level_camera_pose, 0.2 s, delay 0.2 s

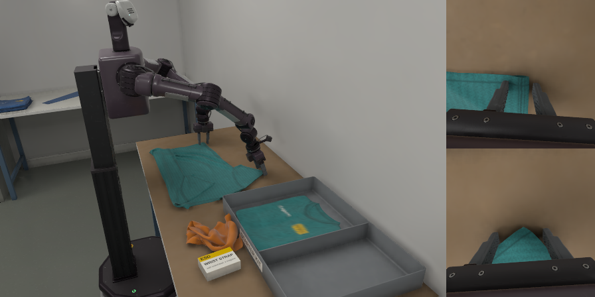R 150 827 1596, 29 95 10, 33 0 -95, 73. L -159 828 1987, -6 100 -2, 95 6 32, 39. Base. Camera 1645, -2 40 92, 100 5 0
R537707649529595510533500405073 L460707747494600498595506532039 B500500500

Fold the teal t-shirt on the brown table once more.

R538707649 L460708747
